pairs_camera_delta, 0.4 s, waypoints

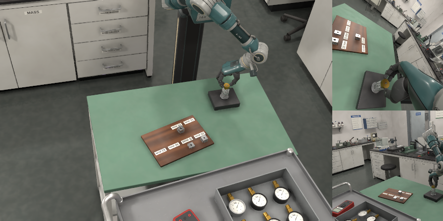R 276 -118 2032, -5 65 75, -99 -14 5, 22, tips 8 29 123, 25 66 125, 7 66 125, -10 43 56, -22 42 51. Base. Camera 2351, 5 -66 -75

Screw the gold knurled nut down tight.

position x=+3 y=-36 z=-42 rotation rx=-0.1 ry=+0.0 rz=+0.0 grip=+28 thumb thumb_x=+6 thumb_y=-15 thumb_z=+1 index index_x=-1 index_y=+12 index_z=+0 middle middle_x=+0 middle_y=+13 middle_z=+0 ring ring_x=+0 ring_y=-2 ring_z=+6 little little_x=+1 little_y=-2 little_z=+5 | base forward=+0 left=-1 turn_left=+0.0
